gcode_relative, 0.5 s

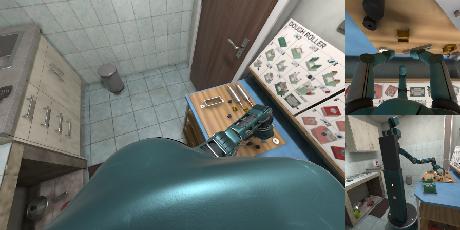R 164 -608 82, 3 -62 -79, 89 -35 31, 40, tips 0 -28 153, 24 14 152, -24 14 152. Base. Camera 91 -22 781, 45 -16 -88, -34 -94 0

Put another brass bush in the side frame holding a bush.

G91 G1 X1.1 Y-0.2 Z-2.8 A-0.6 B-0.2 C-0.4 S39.9
